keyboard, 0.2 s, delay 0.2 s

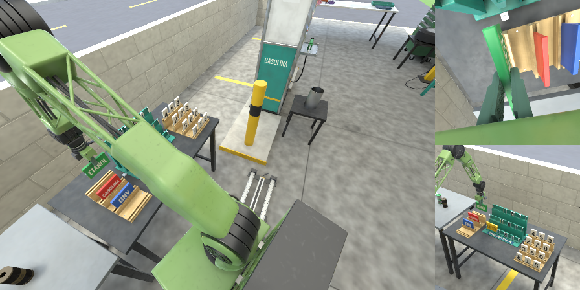R -648 758 532, -1 100 0, 90 0 -43, 12. Base. Camera 966, 0 75 66, 100 0 0

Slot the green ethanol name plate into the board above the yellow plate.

> d23 r9 w42 x5
